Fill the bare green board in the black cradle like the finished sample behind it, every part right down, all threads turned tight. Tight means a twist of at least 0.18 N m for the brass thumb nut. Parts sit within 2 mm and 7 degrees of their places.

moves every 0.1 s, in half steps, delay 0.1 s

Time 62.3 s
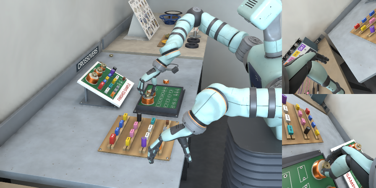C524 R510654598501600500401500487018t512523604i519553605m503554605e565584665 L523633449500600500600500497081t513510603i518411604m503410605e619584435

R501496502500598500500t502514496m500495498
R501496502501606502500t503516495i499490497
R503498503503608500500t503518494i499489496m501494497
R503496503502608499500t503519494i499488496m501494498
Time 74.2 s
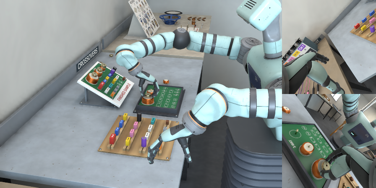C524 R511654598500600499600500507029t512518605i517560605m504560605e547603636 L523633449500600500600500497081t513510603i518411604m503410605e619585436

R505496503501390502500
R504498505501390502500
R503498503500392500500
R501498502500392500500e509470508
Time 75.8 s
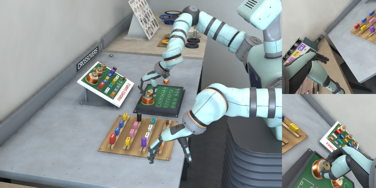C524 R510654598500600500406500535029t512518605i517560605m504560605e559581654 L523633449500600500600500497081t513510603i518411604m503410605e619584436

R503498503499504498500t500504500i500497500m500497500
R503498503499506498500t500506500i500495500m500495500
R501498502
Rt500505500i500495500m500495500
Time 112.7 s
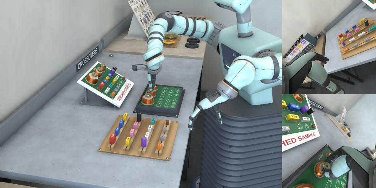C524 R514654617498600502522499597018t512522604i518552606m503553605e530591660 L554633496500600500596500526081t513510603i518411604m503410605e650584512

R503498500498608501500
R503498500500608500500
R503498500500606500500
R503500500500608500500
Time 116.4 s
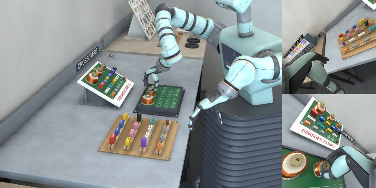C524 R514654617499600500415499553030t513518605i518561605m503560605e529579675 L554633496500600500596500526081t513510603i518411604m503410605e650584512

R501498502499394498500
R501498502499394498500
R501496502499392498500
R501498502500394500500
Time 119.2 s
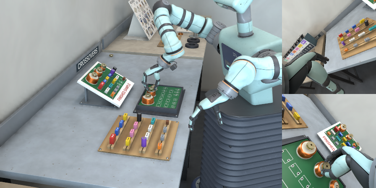C524 R514654617500600500404500528017t512522604i518551605m503552605e528580678 L554633496500600500596500526081t513510603i518411604m503410605e650584512

R503498503500608500500
R503496503500608500500
R504498502500608500500e508530442
R504498502500608500500
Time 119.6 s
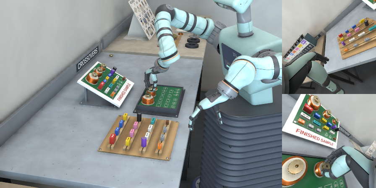C524 R514654617500600500446500584017t512522604i518551605m503552606e530582667 L554633496500600500596500526081t513510603i518411604m503410605e650584512

R504498502500608500500
R504498502500608500500e492550478
R504498502499608498500
R503498500499608498500
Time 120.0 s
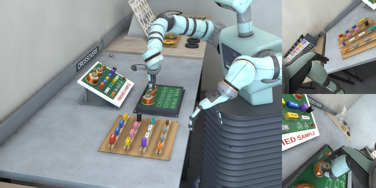C524 R514654617499600500534500594017t512522604i519552606m503552606e529593661 L554633496500600500596500526081t513510603i518411604m503410605e650584512

R504498499499608498500
R504498499499610498500
R503498500499608498500
R503498500499608498500
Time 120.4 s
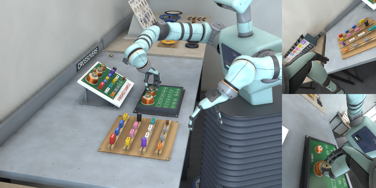C524 R515654617500600500587500549017t514523604i519553606m503552606e525601667 L554633496500600500596500526081t513510603i518411604m503410605e650584512

R503498500499608498500e482592577
R500498500499608498500
R500498500500600500500
R501498502497584500500
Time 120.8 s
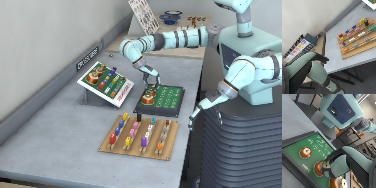C524 R515654617500600501596500471017t515522605i519553606m503551605e521620683 L554633496500600500596500526081t513510603i518411604m503410605e650584512

R501498502497550500500
hold
hold
hold
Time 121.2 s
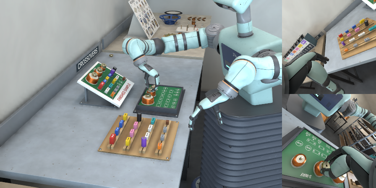C524 R515654617500600500583500444017t514522605i519553606m503551605e522629691 L554633496500600500596500526081t513510603i518411604m503410605e650584512

R501498502500502500500t501515496i499489497m500495498
R501498502500506500500t500505499i499496499m500498499
Rt500499500i500501500m500501500
Rt500499500i500501500
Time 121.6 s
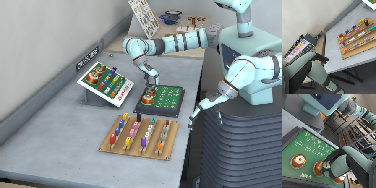C524 R515654617500600500581500441018t514521605i519553606m503551605e522629692 L554633496500600500596500526081t513510603i518411604m503410605e650584512

Rt500499500i500502500m500502500
R500498503500492500500t500498500i500502500m500503500
R503498503500460500500t500495500i500507500m500507500
R504498502500424500500t499496500i499507499m500507500
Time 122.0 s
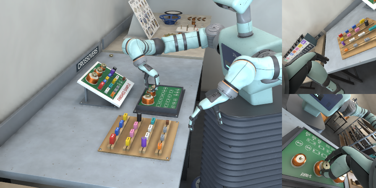C524 R515655617500600500585500447023t514519605i519556606m503554606e522629691 L554633496500600500596500526081t513510603i518411604m503410605e650584512

R504496502500402500500t499499500i499505500
R503494503500394500500i499501500
R503494503498392501500t499502500
R502496506498392501500
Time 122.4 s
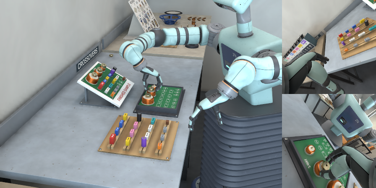C524 R515655617500600500596500528031t513517605i518561606m503560606e523608673 L554633496500600500596500526081t513510603i518411604m503410605e650584512

R502496506500392500500
R501496504500390500500
R503496503498390501500
R503496503500390500500e521456476
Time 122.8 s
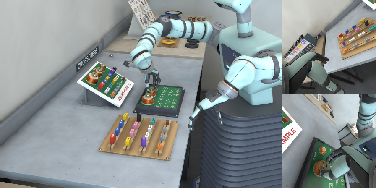C524 R515654617500600500545500589030t513518605i518561606m503560606e529593662 L554633496500600500596500526081t513510603i518411604m503410605e650584512

R501498504500392500500
R501498504500392500500
R500496503498392501500
R501496502498394501500e496474535
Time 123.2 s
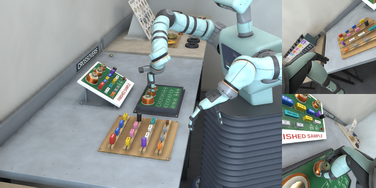C524 R514654617500600500474500597030t513518605i518561606m503560606e531586662 L554633496500600500596500526081t513510603i518411604m503410605e650584512

R501498502500394500500
R498498501500394500500
R498496501500394500500
R501496502499394498500e485498580
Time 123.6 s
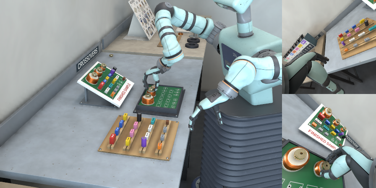C524 R514654617500600501407500537030t513518605i518561606m503560606e529579676 L554633496500600500596500526081t513510603i518411604m503410605e650584512

R503496500499392498500
R501498502497392500500
R501498502499394498500
R501498502499396498500
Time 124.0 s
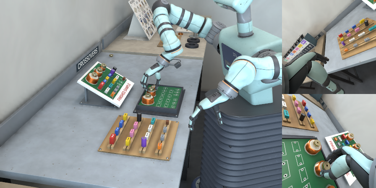C524 R515654617500600501410500457030t513518605i518561606m503560606e527582696 L554633496500600500596500526081t513510603i518411604m503410605e650584512

R500498503499400498500
R500498503499410498500
R498496501497446500500
R498496501497482500500
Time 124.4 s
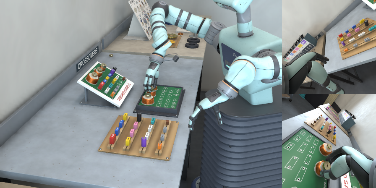C524 R515654617499600500452500412030t513518605i518561606m503560606e527586707 L554633496500600500596500526081t513510603i518411604m503410605e650584512

hold
R500498503499502498500
Rt500504500i500495500m500496500
R500498503500504500500t500506500i500493500m500494500
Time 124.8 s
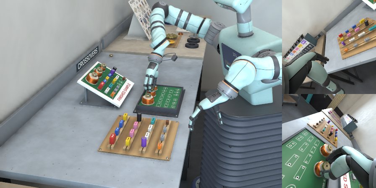C524 R515654617500600500453500412030t513518605i518561606m503560606e527586708 L554633496500600500596500526081t513510603i518411604m503410605e650584512

R501498502500506500500
Rt500501500i500493500m500494500
Ri500498499m500494499
R500498500m500494499
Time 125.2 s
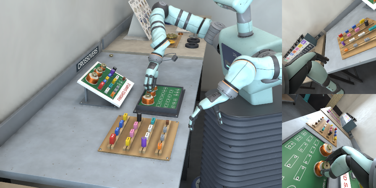C524 R514654617500600500451500413021t512520605i518554606m503553606e527586707 L554633496500600500596500526081t513510603i518411604m503410605e650584512

Rt501510498i500493498m501499499
Rt502518495i499490497m501498498
Rt502519495
Rt501517495m500497498
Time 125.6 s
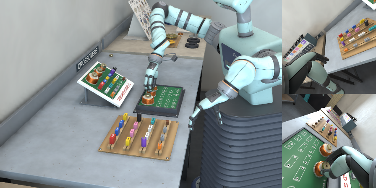C524 R514654616500600500451500413019t513522605i518553605m504553605e527586707 L554633496500600500596500526081t513510603i518411604m503410605e650584512

R501496502500506500500i500490497m500496499
R501496502500528500500
R500496503500554500500
R500498503500580500500
